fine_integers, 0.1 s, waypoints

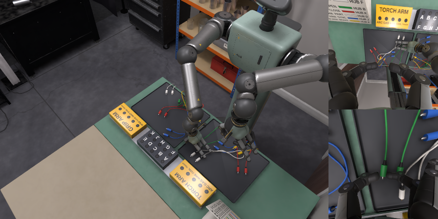R 537 34 11, -19 7 -98, 4 100 7, 13, tips 0 -17 129, 23 100 132, 0 14 130, -23 100 131. L 582 236 362, 0 0 -100, 0 -100 0, 22, tips 0 21 129, 23 -102 129, 0 -19 130, -23 -102 129. Base. Camera 1116 421 1271, -39 -44 -81, -73 68 -1
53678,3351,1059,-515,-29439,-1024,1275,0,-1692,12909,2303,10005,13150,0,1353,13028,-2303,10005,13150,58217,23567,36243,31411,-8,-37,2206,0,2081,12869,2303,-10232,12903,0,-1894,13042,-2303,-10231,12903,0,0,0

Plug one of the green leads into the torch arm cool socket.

53595,3506,449,-566,-29354,-1134,463,0,-1361,12898,2303,10303,12931,0,1043,13062,-2303,10303,12931,58195,23614,36282,31410,-18,-20,2228,0,2127,12825,2303,-10272,12929,0,-1944,13070,-2303,-10272,12929,57,5,7
